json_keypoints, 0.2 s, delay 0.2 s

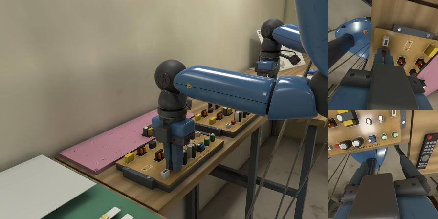R 230 -250 93, 0 0 -100, 0 -100 0, 94. L 288 250 26, 0 0 -100, 100 0 0, 11. Camera -67 723 382, 59 -74 -34, -79 -61 -4
{"right": {"points": [230.3, -250.1, 213.2, 230.3, -193.2, 93.2, 230.3, -307.2, 93.2]}, "left": {"points": [288.0, 249.9, 145.6, 302.9, 250.2, 25.6, 272.3, 250.2, 25.7]}}

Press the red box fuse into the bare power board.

{"right": {"points": [230.3, -250.1, 213.4, 230.3, -193.2, 93.4, 230.2, -307.2, 93.5]}, "left": {"points": [288.3, 249.8, 146.4, 310.7, 250.2, 26.3, 265.0, 250.1, 26.5]}}
